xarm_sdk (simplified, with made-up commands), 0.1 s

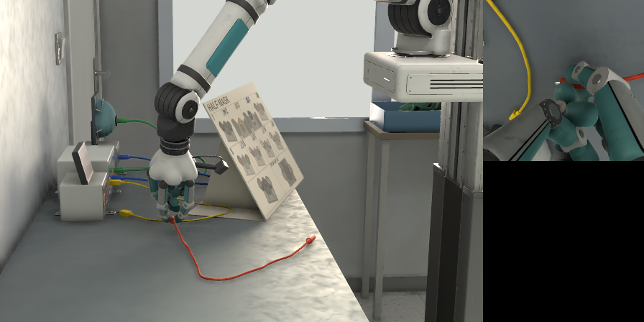R 638 209 42, 6 -27 -96, 88 48 -8, 23, tips 0 32 91, 17 -7 150, 7 14 149, 8 -8 129, 18 4 106. Base. Camera 617 1827 515, -8 -97 -22, -100 8 1
arm.set_servo_cartesian([638.5, 209.3, 42.0, -175.1, 15.4, 119.9])
arm.set_gripper_position(126)
arm.move_thumb(0.0, 31.7, 90.8)
arm.move_index(16.7, -7.1, 150.2)
arm.move_middle(7.5, 14.4, 149.4)
arm.move_ring(7.5, -8.2, 129.1)
arm.move_little(18.4, 3.6, 106.3)
base.move(0.0, 0.0, 0.0)

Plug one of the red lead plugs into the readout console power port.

arm.set_servo_cartesian([642.4, 194.9, 40.8, -175.3, 15.3, 120.4])
arm.set_gripper_position(129)
arm.move_thumb(0.0, 28.2, 100.0)
arm.move_index(12.6, -0.9, 147.7)
arm.move_middle(8.9, 8.1, 147.5)
arm.move_ring(12.2, -16.2, 119.0)
arm.move_little(21.5, 7.1, 96.6)
